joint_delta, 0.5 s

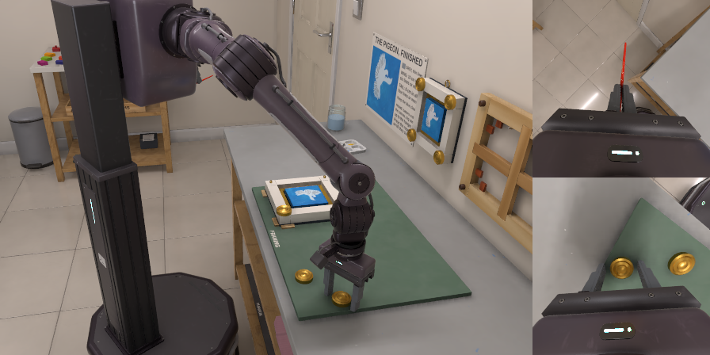R joints 81 112 -130 76 -43 14 -127, 87 -687 24, 0 0 -100, -9 100 0, 58. L joints -29 98 16 126 -58 -21 136, 439 361 198, 41 8 -91, 18 -98 0, 3. Torso joints 761. Base. Camera -546 -1147 725, 59 66 -47, 75 -66 1

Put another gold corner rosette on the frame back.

R498502503504500497501459 L500500500500500500500497 B500500500
